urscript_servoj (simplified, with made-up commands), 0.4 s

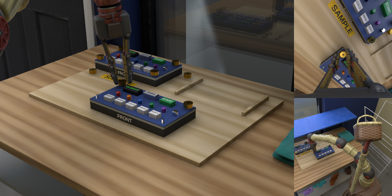R joints -42 40 18 55 -7 67 154, 613 492 76, 8 -7 -99, 94 -33 10, 22. Torso joints 51. Base. Camera -6 -603 589, 49 76 -42, 83 -55 -3
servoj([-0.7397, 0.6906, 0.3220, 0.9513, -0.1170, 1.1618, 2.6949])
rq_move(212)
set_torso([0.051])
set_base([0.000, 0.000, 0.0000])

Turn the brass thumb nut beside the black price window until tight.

servoj([-0.7440, 0.6830, 0.3274, 0.9573, -0.1302, 1.1542, 2.8150])
rq_move(183)
